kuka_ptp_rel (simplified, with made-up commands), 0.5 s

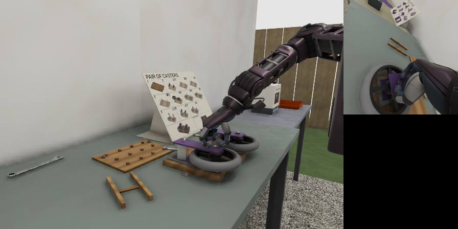R joints 106 44 -129 125 59 -28 38, 417 -57 76, 0 0 -100, 52 85 0, 10, tips 14 23 90, 14 57 92, 5 36 62, -8 34 55, -18 33 49. Torso joints 641. Base. Camera 18 457 307, 73 -65 -21, -66 -75 1

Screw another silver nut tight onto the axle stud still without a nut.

PTP_REL {A1 -6.44, A2 0.31, A3 8.77, A4 -10.98, A5 48.91, A6 -6.35, A7 -70.59}
GRIP(9.9)
SET_index({index_x 0.0, index_y -1.2, index_z -0.9})
SET_little({little_x 0.9, little_y -0.4, little_z 1.0})
